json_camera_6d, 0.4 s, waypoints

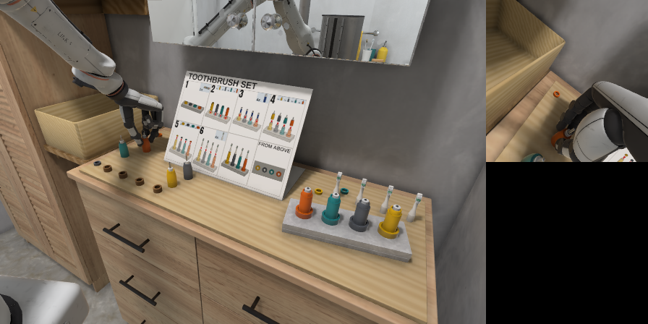R -341 -82 940, -1 87 49, 48 -42 77, 14, tips 21 48 177, 34 80 179, 9 85 178, -14 57 89, -29 56 80. Camera 455, 2 -87 -49
{"arm": {"position": [-0.341, -0.082, 0.940], "rotation": [-0.877, -0.243, 0.415, 0.481, -0.423, 0.768], "gripper": 0.014, "thumb": [0.021, 0.048, 0.177], "index": [0.034, 0.080, 0.179], "middle": [0.009, 0.085, 0.178], "ring": [-0.014, 0.057, 0.089], "little": [-0.029, 0.056, 0.080]}}

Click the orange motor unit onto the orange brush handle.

{"arm": {"position": [-0.339, -0.106, 0.926], "rotation": [-0.877, -0.243, 0.415, 0.481, -0.423, 0.768], "gripper": 0.000, "thumb": [0.023, 0.058, 0.174], "index": [0.033, 0.073, 0.177], "middle": [0.009, 0.081, 0.176], "ring": [-0.014, 0.058, 0.083], "little": [-0.029, 0.056, 0.075]}}
